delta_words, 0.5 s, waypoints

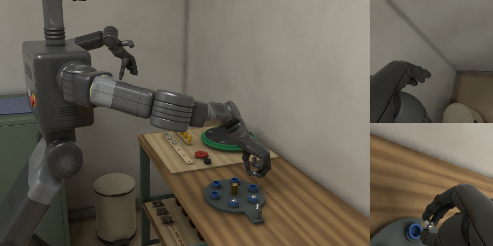R 244 586 1132, 0 100 0, 98 0 -18, 14, tips 15 32 125, 24 61 125, 6 60 125, -10 42 59, -21 41 54. L -263 444 1843, 0 100 0, -49 0 -87, 96, tips 15 12 123, 21 -106 124, 4 -106 125, -13 -107 122, -28 -104 102. Base. Camera 668, 1 35 94, 100 -3 0

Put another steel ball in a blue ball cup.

R left 1 down 31 near 1 close 13t501504499i498496500m500500500r500500500l500500500 L right 0 B500500500
